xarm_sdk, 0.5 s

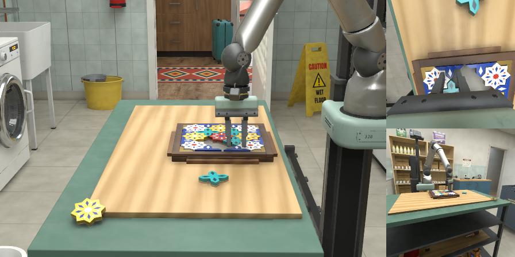R 245 -403 54, 7 2 -100, -1 -100 -2, 28. Camera 1588 -478 529, -95 -3 -31, -3 100 -1
arm.set_servo_cartesian([245.1, -402.8, 54.4, -179.1, -4.2, -0.5])
arm.set_gripper_position(218)

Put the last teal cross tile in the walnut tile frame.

arm.set_servo_cartesian([260.8, -408.7, 63.7, -179.1, -3.7, 0.5])
